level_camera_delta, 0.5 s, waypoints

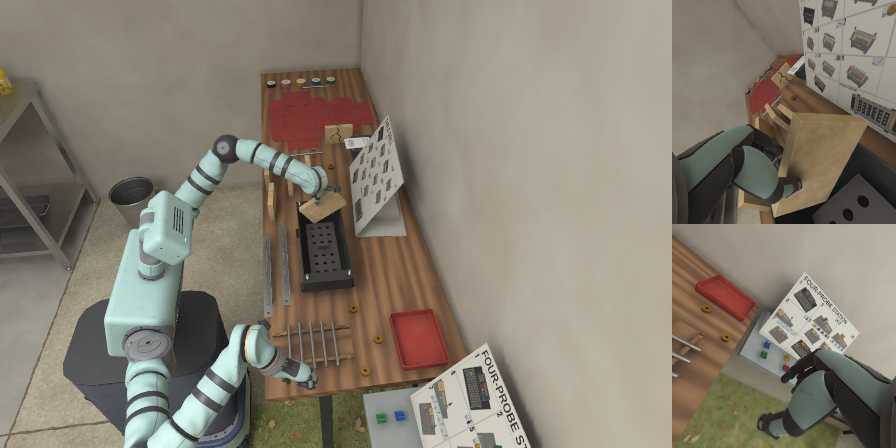R -86 976 423, 0 100 0, 98 0 -22, 31, tips 13 9 104, 13 69 105, 5 37 62. L -70 1011 1103, 2 100 1, 15 0 -99, 15, tips 13 -26 104, 18 -52 105, 3 -53 105. Base. Camera 2026, 0 72 70, 100 0 0

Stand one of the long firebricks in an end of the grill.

R500500500500500500501t500500500i500500500m500500499 L503463498498501508485t504471487i499521491m501510496 B500500500
